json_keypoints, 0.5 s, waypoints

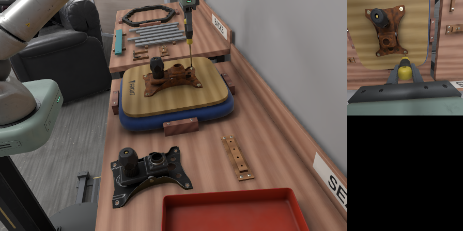R 652 309 265, 0 0 -100, 0 100 0, 31. Base. Camera 492 -770 624, 4 81 -58, 99 -13 -11
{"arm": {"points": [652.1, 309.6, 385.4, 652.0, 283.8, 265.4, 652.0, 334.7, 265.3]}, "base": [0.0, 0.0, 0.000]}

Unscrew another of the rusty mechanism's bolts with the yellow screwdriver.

{"arm": {"points": [650.1, 308.1, 385.8, 631.3, 299.9, 265.8, 669.7, 315.4, 265.9]}, "base": [0.0, 0.2, 0.000]}
